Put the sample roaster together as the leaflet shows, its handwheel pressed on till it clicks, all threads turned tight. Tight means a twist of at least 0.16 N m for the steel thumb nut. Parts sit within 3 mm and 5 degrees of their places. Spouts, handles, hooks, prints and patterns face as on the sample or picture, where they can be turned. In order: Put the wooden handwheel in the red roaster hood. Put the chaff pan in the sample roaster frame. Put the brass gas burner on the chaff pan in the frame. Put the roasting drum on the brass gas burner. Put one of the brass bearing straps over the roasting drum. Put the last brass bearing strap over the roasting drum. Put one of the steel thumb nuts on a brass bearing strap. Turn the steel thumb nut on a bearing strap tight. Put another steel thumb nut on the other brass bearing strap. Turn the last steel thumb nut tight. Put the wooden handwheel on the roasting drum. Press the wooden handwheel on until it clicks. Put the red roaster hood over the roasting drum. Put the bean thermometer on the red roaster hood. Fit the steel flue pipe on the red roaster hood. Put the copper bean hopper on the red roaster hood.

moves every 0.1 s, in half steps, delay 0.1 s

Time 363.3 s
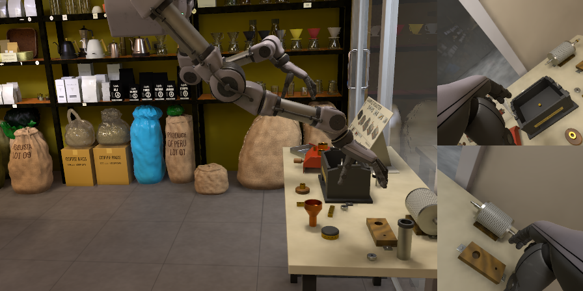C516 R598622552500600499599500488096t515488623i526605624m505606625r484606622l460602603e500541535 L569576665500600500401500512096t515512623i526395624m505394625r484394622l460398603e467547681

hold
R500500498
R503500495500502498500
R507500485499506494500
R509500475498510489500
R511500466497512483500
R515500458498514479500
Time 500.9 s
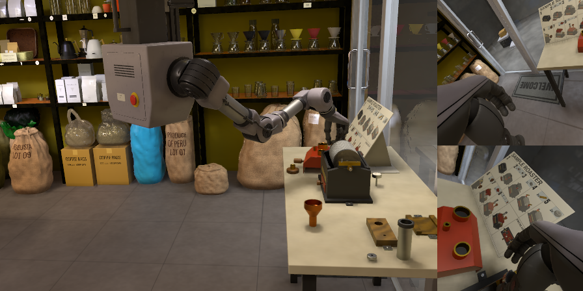C516 R610626685500600499583501556040t513516625i523571625m505571625r489540566l473538560e526595625 L458582768500600499425499433040t515481624i523426625m505425626r487425622l466425609e388590727

R534496513500440498500t502508499
R531494490502436498500t499509499
R516496471502434500500t495507499
R497500458500434500500t494500500
R470504457500434500500t495494501
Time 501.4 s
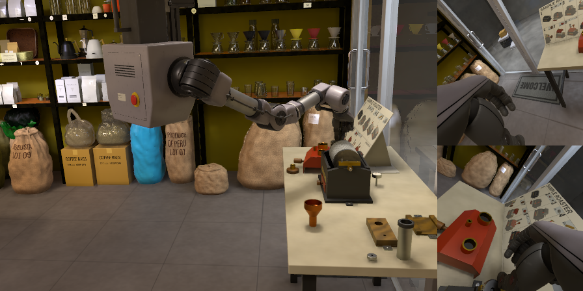C516 R616625685500600500539500592025t517531623i523571625m505571625r489540566l473538560e538585622 L459581768500600499425500433040t515481624i523426625m505425626r487425622l466425609e388590727

R454506466500438502500t497491501
R465506480502452502500t500492501
R487500493502468500500t501496500
R502498498500486500500t502499500
hold
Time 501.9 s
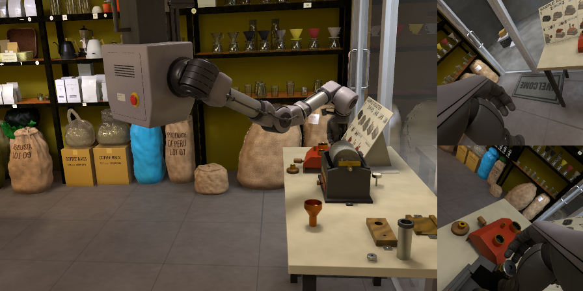C516 R609626679501600500497500600034t513522624i523571625m505571625r489540566l473538560e542586616 L459582768500600499425499433040t515481624i523426625m505425626r487425622l466425609e388590727

R500500500500500502500
hold
hold
Rt501501500m500498500
Rt501505500i500497500m500495500
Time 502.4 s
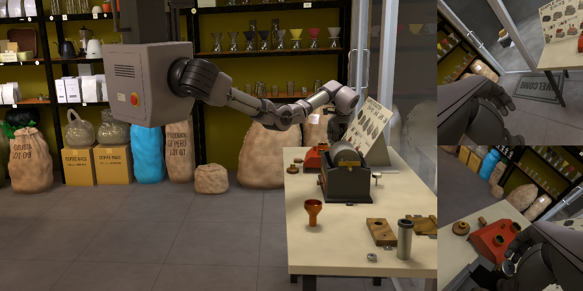C516 R609626679500600500496500600034t514522624i523571625m505571625r489540566l473538560e543584617 L459582768500600499425499433040t515481624i523426625m505425626r487425622l466425609e388590727

Rm500495500
Rt500504500i500497500m500495500
Rt500504500i500497500m500495500
Ri500497500m500495500
Rt500504500i500497500m500495500
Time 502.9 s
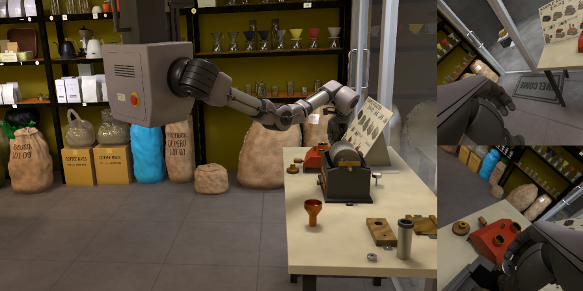C516 R609626679500600500496500600023t515528624i522567625m505564626r489540566l473538560e543584617 L459582768500600499425499433040t515481624i523426625m505425626r487425622l466425609e388590727

Rt500499500i500497500m500500499
Ri500497500
Ri500499500
Rt501514497i500496499m500492498r500500499l500500499
Rt502524493i499491497m500487496r500500497l500500497
Rt502521493m500489496
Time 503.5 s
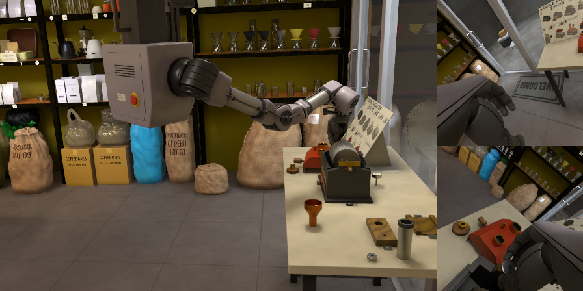C516 R609626679500600500496500600019t515529624i522564625m505562625r489540565l473538559e543584617 L459582768500600499425499433040t515481624i523426625m505425626r487425622l466425609e388590727

Rt502523492i499490497m500488495r500500497
Rr500500497l500500498
Rl500500498
Rr500500497l500500498
R500500500500504500500r500501497l500500498
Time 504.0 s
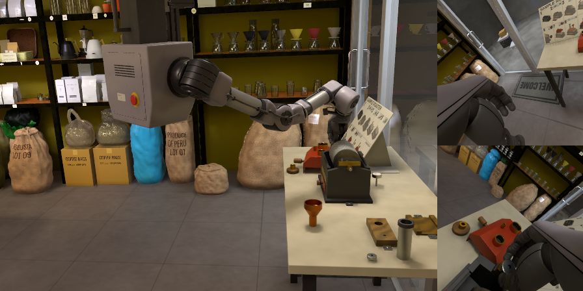C516 R609626679500600500496500600017t516530624i522564625m505562625r489540561l473538555e543584617 L459582768500600499425499433040t515481624i523426625m505425626r487425622l466425609e388590727

R500500500500522500500
R500500502500544500500t501522492r500501498l500501498
R500500502500554500500
R500500502500554500500t502524491i499489496m500487494r500501498l500501498
R500500502500556498500t503527490i499488496m500485493
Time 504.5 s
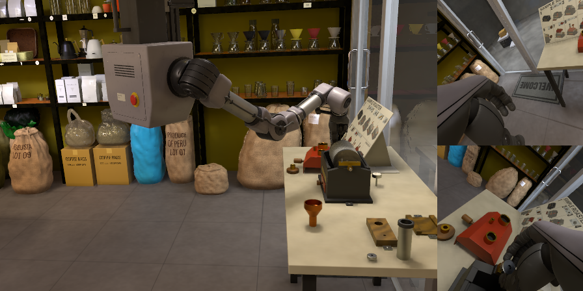C516 R609626679499600500529500596017t514530624i522563625m505562625r488541557l473539553e538592616 L459582768500600499425499433040t515481624i523426625m505425626r487425622l466425609e388590727

R502500500500556498500t504530487i499487495m500484492r500501499l500501499
R502500500500554500500t505532486i499486495m500483491r500501499l500501499
R502500498498554500500i499488496m500481491
R505500497498556500500t509532486
R505500495498554500500
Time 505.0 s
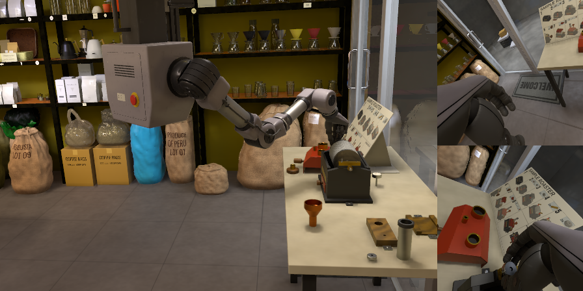C516 R608626680500600501572499570018t510529624i522560624m505565626r488543555l472540551e528599619 L458581768500600499425499433040t515481624i523426625m505425626r487425622l466425609e388590727

R508502493498544500500t510533486i499493497m500478489
R508502490496530499500t505530487m500476488
R509500486496522499500t498523491i500495499m500474487
R508500483496520501500t497517492i499492498m500480491
R506500481496520501500i499491497
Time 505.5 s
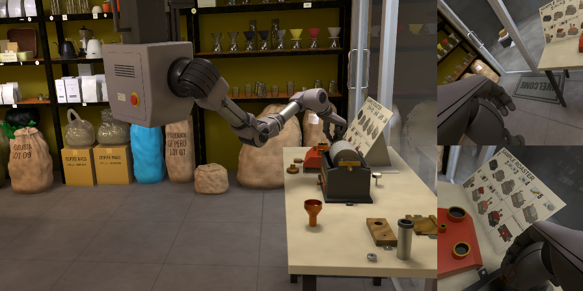C516 R608626682500600502590499544000t522547619i521557623m505562626r488543555l472540551e523599623 L459581769500600499425500433040t515481624i523426625m505425626r487425622l466425609e388590727

R505500478496522501500
R505502478494536501500
R505502477494548501500t498517491i499488495m500478489
R505502475494540501500
R504502472494530501500i499487495m500477489
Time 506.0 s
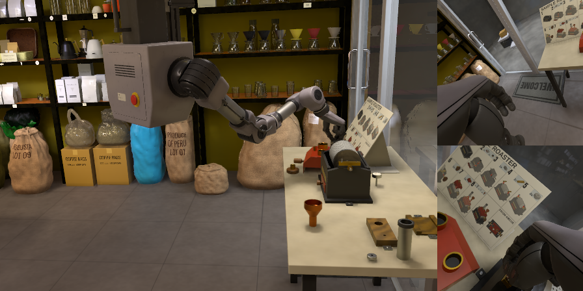C516 R609626683500600503599500517000t518550618i521558624m505563627r488543555l472540551e522597627 L459581769500600500425500433040t515481624i523426625m505425626r487425622l466425609e388590727

R498504489498492500500
R497504487t501514493i499486495
Rt502514493m500480489
Ri499485494
Rt502514493i499484494m500480489
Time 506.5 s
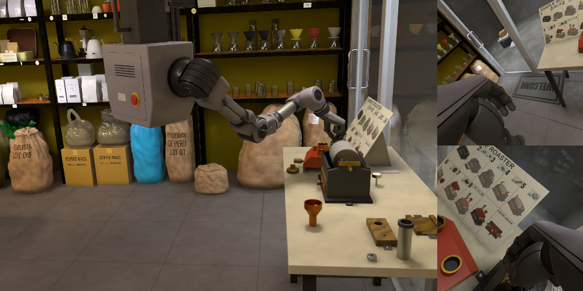C516 R609626683501600504598498519000t517552618i521558625m505559627r488543555l472540551e522596627 L459581768500600499425500434040t515481624i523426625m505425626r487425622l466425609e388590727

R497502495500500500500m500479489
Rt502514492
Ri499483494
Rt502515492
Rt502514492m500482490
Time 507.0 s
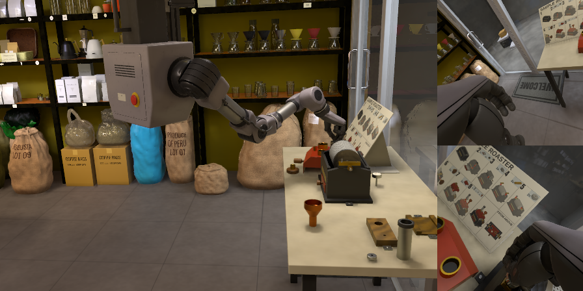C516 R610626683502600505598497519000t516552618i521558625m505556626r488543555l472540551e522596627 L459581768500600499425500434040t515481624i523426625m505425626r487425622l466425609e388590727

R491504492495500503500t501503498i499491496m500490494r500499503l500499502
R490504490t499484504i500504499m500505498r500498507l500499504
R492504490495502503500t498471506i501512501m500513499r500499507l501498508
R494504491t498471505i501512501m500513499r500499506
Rt496471504m500511500r500499505
Rm500504500
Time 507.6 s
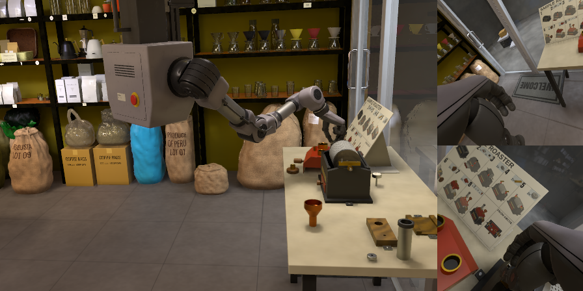C516 R608626682500600503598499518021t517532623i522568626m505567625r489541563l473538558e521596628 L459581768500600499425499433040t515481624i523426625m505425626r487425622l466425609e388590727

Rt500498500i500500499
Rt500504500
hold
hold
hold
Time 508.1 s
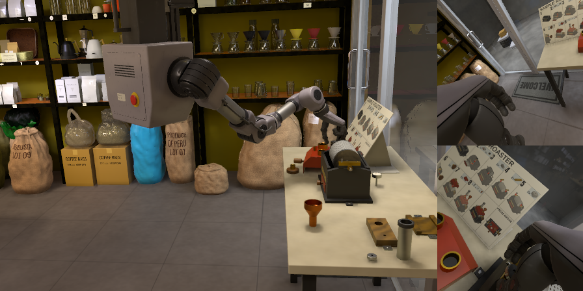C516 R608626682500600503598499518033t515522624i523570625m505571625r489540566l473538559e522596628 L459582768500600499425499433040t515481624i523426625m505425626r487425622l466425609e388590727

hold
Rm500500501
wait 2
R500500490498468502500
R502500482494438501500
R503500484496428499500
R501500494500426500500
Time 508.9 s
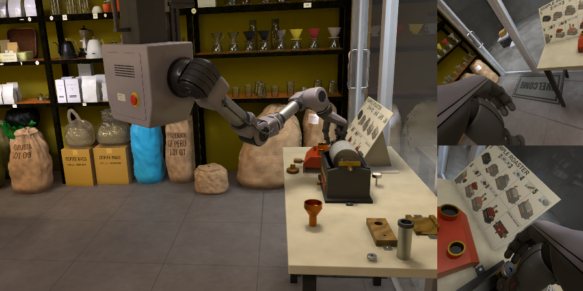C516 R609626680500600500589500545032t515523624i523570625m505570626r489540566l473538559e523598624 L459582768500600499425499433040t515481624i523426625m505425626r487425622l466425609e388590727

R500500500500428500500
R500500500500432500500
R500498500502458500500
hold
Rm500500499
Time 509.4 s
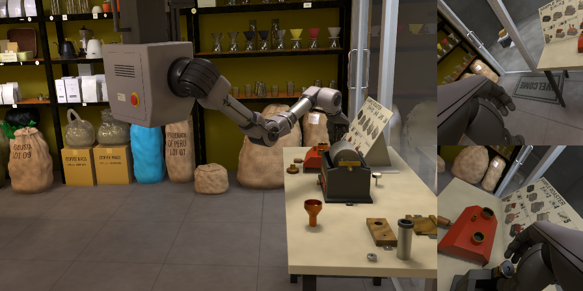C516 R609626679500600500554500584032t515523624i523570625m505571626r489540566l473538559e531598617 L459582768500600499425499433040t515481624i523426625m505425626r487425622l466425609e388590727

R500500500500500502500
hold
hold
Rt500501500m500499500
Rt500504500i500496500m500496500
